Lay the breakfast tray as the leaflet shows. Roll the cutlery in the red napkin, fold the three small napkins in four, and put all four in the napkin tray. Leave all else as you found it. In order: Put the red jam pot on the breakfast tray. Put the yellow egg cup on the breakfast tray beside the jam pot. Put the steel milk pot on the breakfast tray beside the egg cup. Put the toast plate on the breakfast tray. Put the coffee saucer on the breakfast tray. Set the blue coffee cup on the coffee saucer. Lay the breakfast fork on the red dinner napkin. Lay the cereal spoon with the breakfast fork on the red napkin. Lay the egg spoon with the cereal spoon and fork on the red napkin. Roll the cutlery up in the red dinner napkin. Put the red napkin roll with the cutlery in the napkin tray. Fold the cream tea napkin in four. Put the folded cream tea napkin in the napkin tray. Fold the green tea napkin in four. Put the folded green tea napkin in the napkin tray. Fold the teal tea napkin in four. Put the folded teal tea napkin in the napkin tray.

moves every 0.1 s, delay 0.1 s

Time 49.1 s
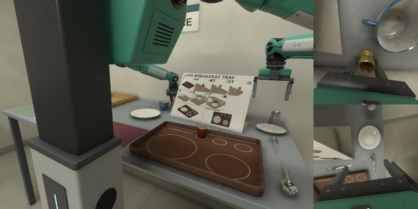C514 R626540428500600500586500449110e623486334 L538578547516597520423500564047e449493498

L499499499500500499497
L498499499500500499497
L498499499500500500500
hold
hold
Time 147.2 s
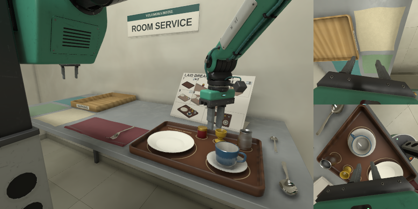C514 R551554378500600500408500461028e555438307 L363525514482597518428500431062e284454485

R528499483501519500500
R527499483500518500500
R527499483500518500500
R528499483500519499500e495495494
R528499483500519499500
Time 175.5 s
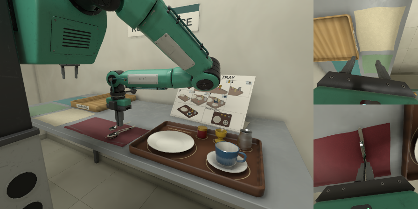C514 R456572430500600500586500448005e544510398 L363525515482597518428500431062e284454485

R501509498
R501508498
R501508498
R500507498
R500505498
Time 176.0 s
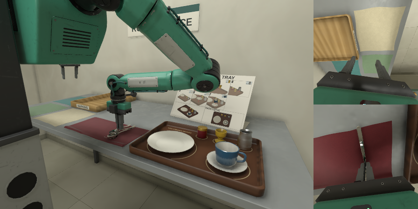C514 R456577429500600500586500448005e543511397 L363525515482597518428500431062e284454485

R500501499500499500500
hold
hold
hold
R501501499500500500515
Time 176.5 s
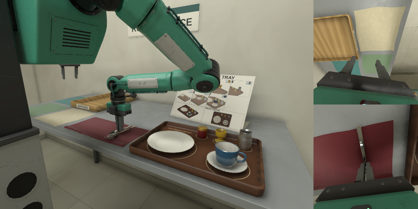C514 R456577429500600500586500449005e543511397 L363525515482597518428500431062e284454485

hold
R500500498
hold
R500499499
hold
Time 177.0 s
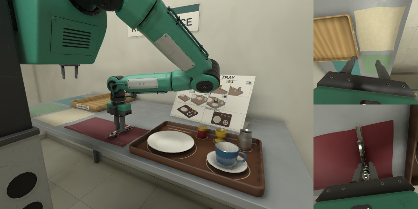C514 R456578429500600500586500449020e543512397 L363525515482597518428500431062e284454485

hold
hold
hold
R502491500
R504482501
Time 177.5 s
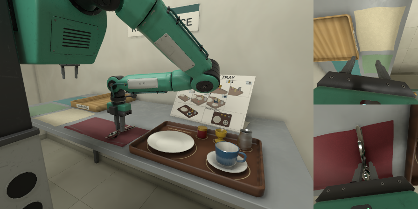C514 R456577429500600500586500449020e544511397 L363525515482597518428500431062e284454485

R505475502
R505474502
R504478501
R504484501
R502492500
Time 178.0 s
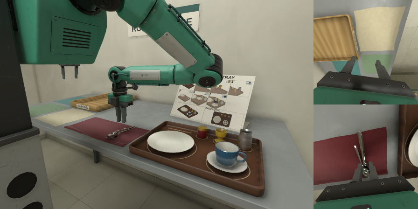C514 R459566431500600500586500449020e547506399 L363525515482597518428500431062e284454485

R501497499
hold
hold
R502500492 L507500495500497499500
R504501485501500501504 L515502492500494499497
R506502476501500502500 L524504488499490498500
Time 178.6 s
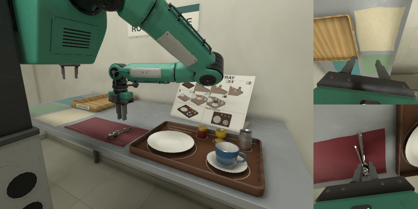C514 R459565429500600500586500449023e548506397 L365526514483597518430500429062e286456487

R507503470501500503503 L530506485499488498497
R507503464502500503500 L535507482499486497500
R508503461502500503503 L538508480499484497500
R507504463502500503500 L540508479499483497500
R507505469502500503500 L541508480499483497497
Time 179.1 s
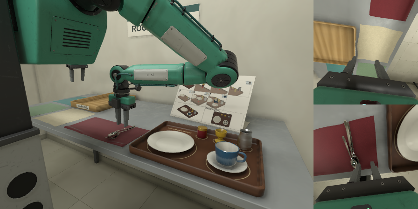C514 R463566413495600503586506449030e554505379 L382530505483598512450502414057e301465502

R506510479 L540508480499483497500e539517527
R505514488 L540508480499482496497
R503514494 L540508481499482496500
R501511497 L541508481499483496497
R500506499 L541508480499483496500
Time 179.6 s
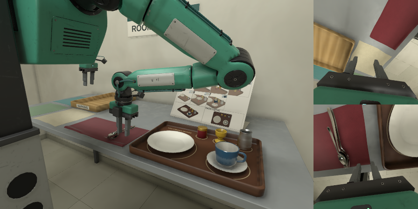C514 R465572405493600504586508449030e556504371 L403534495487599505479502402048e322475513

R500502499 L540508479499483496497
L539509479499483497500
L540509477500483497500
L539510475501483498500
L539510474501483498497
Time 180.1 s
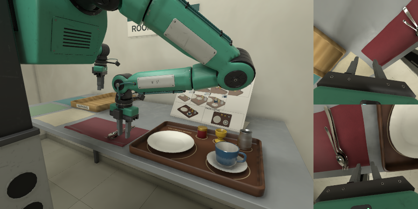C514 R465573405493600504586508449030e556505371 L424539484491600500510501401045e344487517

L537511473501483499500e546521499
L537511472502482499497
L537511472502483498500
L537511471502483498500
L537511471502483499500
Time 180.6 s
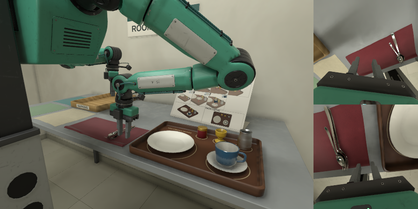C514 R465573405493600504586508449030e556505371 L444546470493600500541503409039e369499513

L537511472502483499497
L538512472502482499500e546511486
L537512472502482499497e546503488
L536511472502483498500e543506484
L536512472502483498500
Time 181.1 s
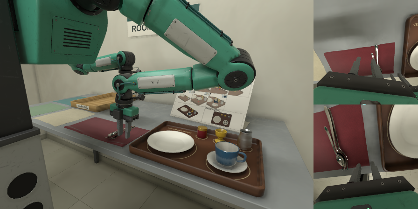C514 R465573405493600504586508449030e556505371 L464552455494600502568506426033e393505505

L533517474502485499500
L530522476502487500500
L525527480501490500500
L519528484501494500497
L513526488501496500500
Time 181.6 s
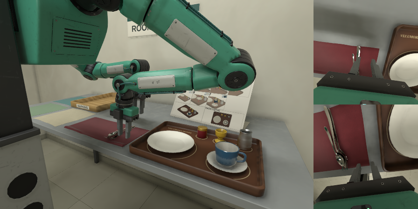C514 R466573405493600504586509449030e556505371 L480563442494600504583507445033e407513491

L511522490501497500500
L508517492501497500500
L505512494
L502506497500499500500
hold
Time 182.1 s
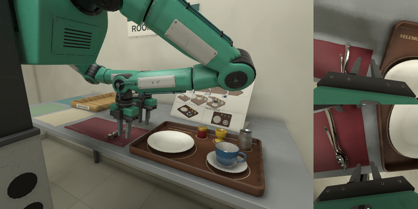C514 R465573405493600504586509449030e556505371 L485573438492600505585509449030e411516486

hold
hold
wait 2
R497499500
L498498500
hold
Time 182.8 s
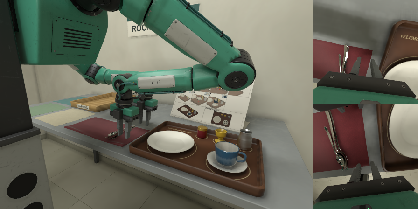C514 R465573405493600504586509449030e555505372 L485574438492600505585509449030e411516486

hold
L499500500
R499501499500500500503 L499501500500500500503
R499508500 L501507499
R499514500 L504513499
